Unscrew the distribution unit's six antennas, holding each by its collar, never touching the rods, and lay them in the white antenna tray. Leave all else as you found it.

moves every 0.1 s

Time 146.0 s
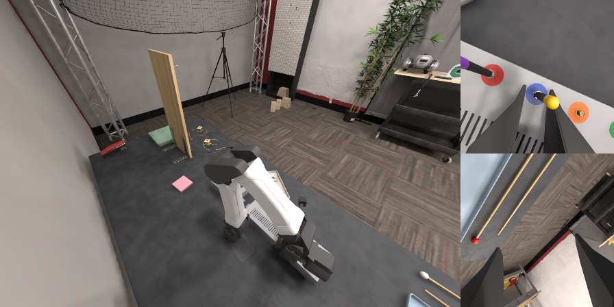C540 R651625243556569545481458588075 L562651326527582550582507443024

hold
hold
L499499502
L498499502502498499500
L494496504502484498500
L489494505502467497500
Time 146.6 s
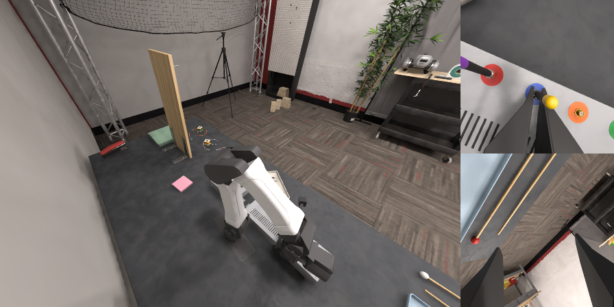C540 R651625243556569545481458588075 L562651326528582550583506444008

L484493505503449497500
L478491505504435498500
L476486502504428498500
L475482499505428499500
L480484497504437500500
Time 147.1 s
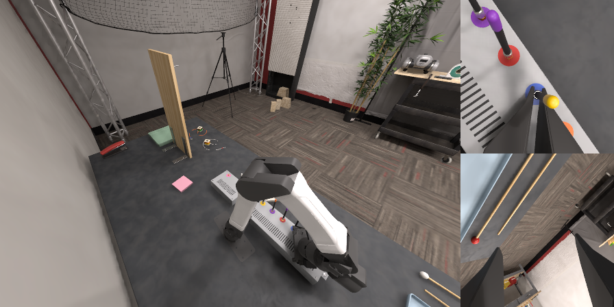C540 R651625243556569545481458588075 L562649326496580560600504502008

L487487495502451500500
L492493496501468501500
L497497498500484501500
hold
hold
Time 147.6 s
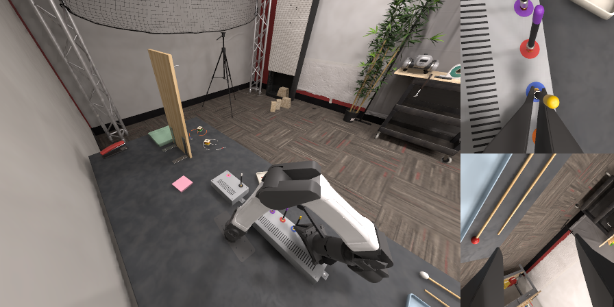C540 R651625243556569545481458588075 L561646326475580555592502539008

hold
hold
L499498498491500498500
L499496497481499494500
L502497502470494488500
L505498509462487481500
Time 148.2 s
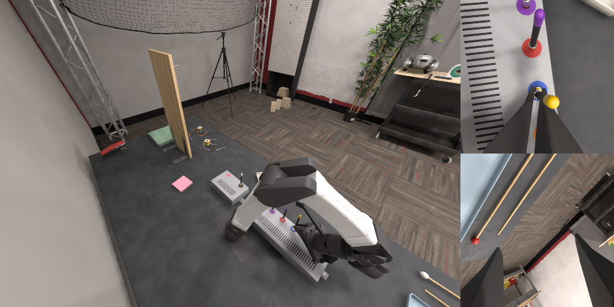C540 R651625243556569545481458588075 L560646326475585547591504541008

L507501523461477478500
L509506535464470478500
L510511544468468477500
L509514550472468475500
L510514552476469472500
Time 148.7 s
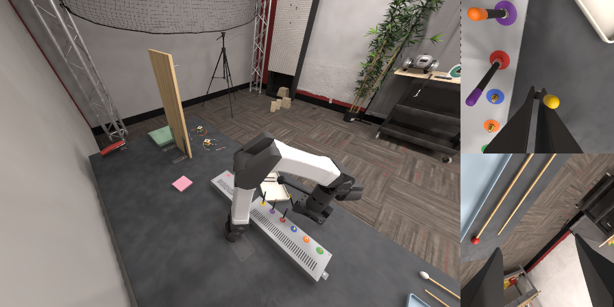C540 R651625243556569545481458588075 L561646341489599506569503572008

L511512552479469470500
L513514552481468470500
L515516554482466471500
L515516557484467469500
L515515559486470467500
